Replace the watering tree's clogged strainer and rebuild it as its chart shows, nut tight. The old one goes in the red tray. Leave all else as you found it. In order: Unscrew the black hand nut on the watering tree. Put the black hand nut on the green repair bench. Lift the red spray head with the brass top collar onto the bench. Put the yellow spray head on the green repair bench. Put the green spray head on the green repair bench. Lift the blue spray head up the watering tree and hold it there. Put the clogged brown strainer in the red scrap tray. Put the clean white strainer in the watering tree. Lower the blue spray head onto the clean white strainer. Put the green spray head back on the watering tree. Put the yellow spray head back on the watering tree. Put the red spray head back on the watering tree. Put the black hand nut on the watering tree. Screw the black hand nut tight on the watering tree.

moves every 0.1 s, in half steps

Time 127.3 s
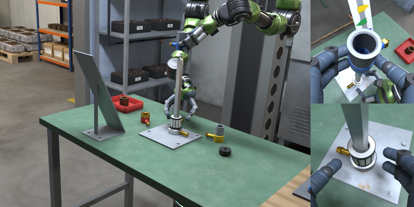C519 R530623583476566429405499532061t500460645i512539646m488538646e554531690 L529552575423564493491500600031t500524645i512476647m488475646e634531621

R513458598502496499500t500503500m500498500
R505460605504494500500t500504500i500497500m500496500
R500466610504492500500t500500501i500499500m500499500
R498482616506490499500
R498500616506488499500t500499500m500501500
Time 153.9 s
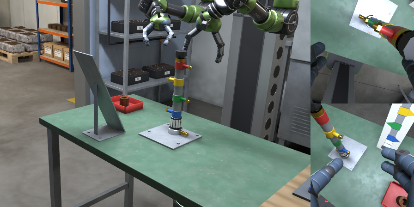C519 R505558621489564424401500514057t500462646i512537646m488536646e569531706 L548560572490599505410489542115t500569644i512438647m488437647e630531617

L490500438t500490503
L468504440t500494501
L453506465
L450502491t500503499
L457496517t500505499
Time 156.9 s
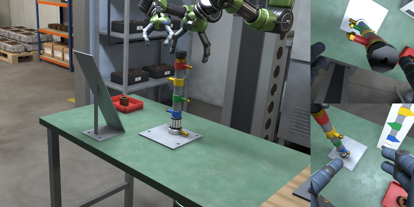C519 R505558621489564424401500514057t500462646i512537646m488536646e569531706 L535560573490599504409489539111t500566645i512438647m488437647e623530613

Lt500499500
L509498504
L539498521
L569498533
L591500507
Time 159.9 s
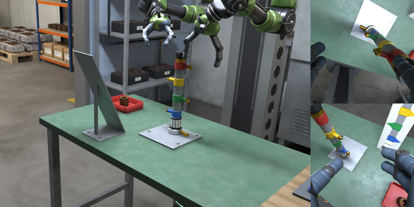C519 R505558620489565425401500514057t500462646i512537646m488536646e569531706 L543562561490599505409489540103t500557647i512438647m488437647e624530611

L463496527t500506499
L474496542t500506499
L486498551t500508498
L503498559t500508498
L525496555
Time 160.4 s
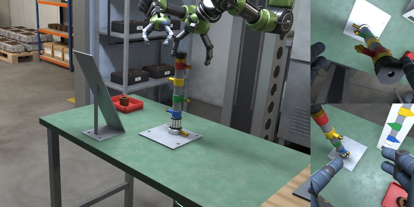C519 R505558620489565424401500514057t500462646i512537646m488536646e570531706 L536561567490599504408490538112t500566645i512438647m488437647e623530612

L535498546
L531500542t500497501
L514502538t500495501
L483500518t500495501
L459500495
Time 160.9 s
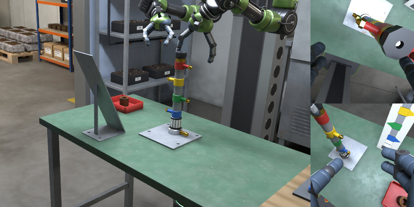C519 R505558621489564424401500514057t500462646i512537646m488536646e569531706 L540561577490599504409489539111t500566645i512438647m488437647e628531617

L449496486498498497500
L454494490498496492500t500495501i500503500m500503500
L463490497496496490500t500487500i500511500m500511500
L468490498496496490500i500511500m500511500
L476490499495496491500t500489500i500511500m500511500
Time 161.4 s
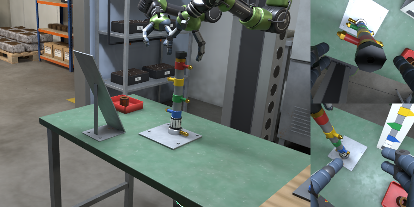C519 R505558620489564424401500514057t500462646i512537646m488536646e569531706 L530560575495600502407495538092t500555646i512445647m488445647e619529612

L483494499495496491500t500488500i500511500m500511500
L493496500496496493500t500488500i500511500m500511500
Lt500488500i500512500m500511500
L501498502t500490500i500512500m500512500
Lt500495500i500505500m500505500
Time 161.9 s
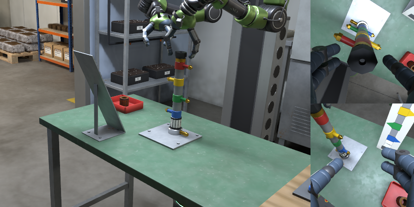C519 R505558620489564424401500514057t500462646i512537646m488536646e569531706 L527559574500600500406500535061t500539646i512461647m488460647e616528611

Lt500496500i500505500m500505500
L503500501500506500500t500497500
L503500501500536500500t500499500m500503500
L503500501500564500500t500496499i500503499m500503499
L500498500501558502500t500501500i500501500m500501500
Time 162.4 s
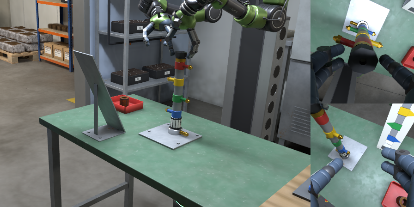C519 R505558621489564424401500514057t500462646i512537646m488536646e569531706 L528560574500600499414500552052t500535646i512466647m488466647e614527609

L500498500t500501500
hold
L504498502500502500500t500496500i500504500m500504500
Lt500488500i500512500m500512500
Lt500488500i500512500m500512500
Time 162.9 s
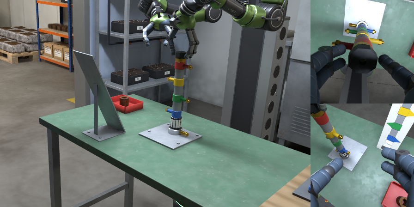C519 R505558621489564424401500514057t500462646i512537646m488536646e569531706 L528560574499600500423500563045t500531646i512470647m488469647e612526608

Lt500495500i500504500m500504500
Lt500495498i500503499m500503499
Lt500485494i500510496m500510496
Lt500477491i500518494m500517494
Lt500477491i500518494m500517494
L502498499500502500500t500476491i500519494m500519494
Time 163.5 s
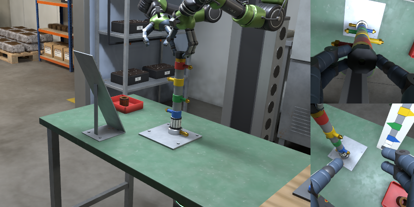C519 R505558621489564424401500514057t500462646i512537646m488536646e569531706 L527560574499600500423500563032t500525644i512476646m488476646e612526608

L503496501500510500500
L503496501500522500500
L502496499500532500500
L502498499500538500500
L503496501500542500500
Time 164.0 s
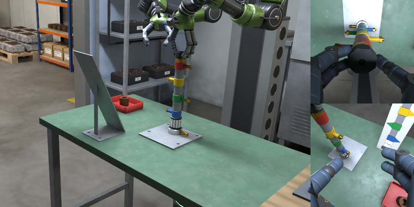C519 R505558621489564424401500514057t500462646i512537646m488536646e569531706 L527560574500600500434500575031t500525644i512477646m488476646e610525606

L503496501500540500500
L502496499500528500500
hold
hold
hold
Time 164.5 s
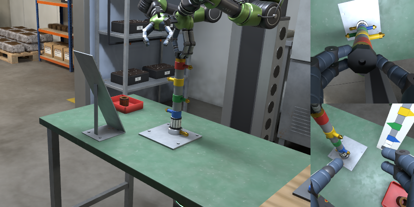C519 R505558621489564424401500514057t500462646i512537646m488536646e569531706 L527560574500600500449500586031t500525644i512477646m488476646e607524605

L502498499500492500500t500482494i500514496m500514496
L502498499500484500500t500494498i500505499m500505499
Lt500501500i500499500m500499500
L503498501500484500500t500502500i500498500m500498500
L503498501500456500500t500503500i500497500m500497500
